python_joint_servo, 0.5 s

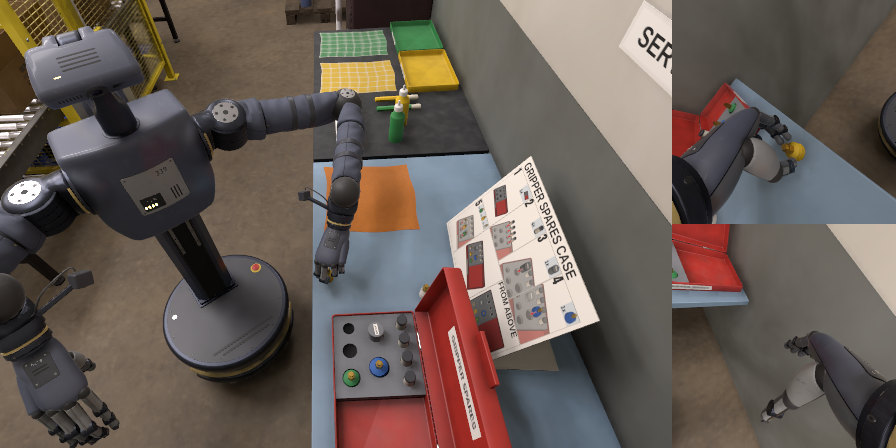R joints 83 57 -54 117 69 -97 51, 515 -250 239, 0 0 -100, 100 0 0, 96, tips 15 -12 123, 21 106 124, 4 106 125, -13 107 122, -28 104 102. L joints 68 76 -77 118 94 -51 -20, 450 253 41, 0 1 -100, -53 85 1, 27, tips 15 -26 124, 24 -68 125, 7 -68 125, -10 -40 66, -21 -40 59. Torso joints 615. Base. Camera 897 -18 880, -52 35 -78, 60 80 -4
right.servo_j([1.450, 0.998, -0.947, 2.040, 1.201, -1.694, 0.893])
right.gripper.move(0.096)
right.move_thumb(0.015, -0.012, 0.123)
right.move_index(0.021, 0.106, 0.124)
right.move_middle(0.004, 0.106, 0.125)
right.move_ring(-0.013, 0.107, 0.122)
right.move_little(-0.028, 0.104, 0.102)
left.servo_j([1.195, 1.325, -1.342, 2.065, 1.634, -0.881, -0.354])
left.gripper.move(0.027)
left.move_thumb(0.015, -0.026, 0.124)
left.move_index(0.024, -0.068, 0.125)
left.move_middle(0.007, -0.068, 0.125)
left.move_ring(-0.010, -0.040, 0.066)
left.move_little(-0.021, -0.040, 0.059)
torso.move(0.615)
base.move(0.000, 0.000, 0.000)

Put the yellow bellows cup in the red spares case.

left.servo_j([1.193, 1.322, -1.342, 2.064, 1.630, -0.878, -0.351])
left.gripper.move(0.018)
left.move_thumb(0.015, -0.029, 0.124)
left.move_index(0.024, -0.063, 0.125)
left.move_middle(0.007, -0.062, 0.125)
left.move_ring(-0.010, -0.040, 0.067)
